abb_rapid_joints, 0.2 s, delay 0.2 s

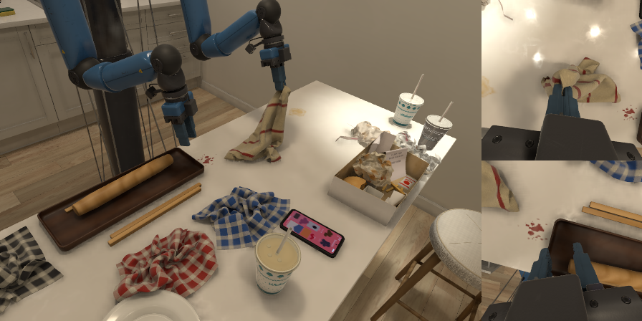R joints -16 3 114 3 -105 -8, 469 -94 1040, 21 11 -97, 43 -90 -1, 34. L joints 5 9 121 2 -107 -4, 531 243 1125, 41 -1 -91, -1 -100 0, 3. Torso joints 838. Base. Camera 1045 -562 1560, -49 61 -63, 73 68 9
T_ROB_R: MoveAbsJ [-15.8,3.3,114.5,2.9,-104.6,-8.4], vmax, fine, tool0;
T_ROB_R: g_MoveTo 34.3;
T_ROB_L: MoveAbsJ [4.5,9.5,121.3,2.3,-106.8,-3.7], vmax, fine, tool0;
T_ROB_L: g_MoveTo 3.0;
Set_torso [837.6];
Set_base [0.0,0.0,0.0];

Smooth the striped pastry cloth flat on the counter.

T_ROB_R: MoveAbsJ [-20.4,5.9,111.1,1.3,-105.7,-0.8], vmax, fine, tool0;
T_ROB_L: MoveAbsJ [11.7,11.6,110.5,3.6,-105.6,-10.7], vmax, fine, tool0;
T_ROB_L: g_MoveTo 0.0;
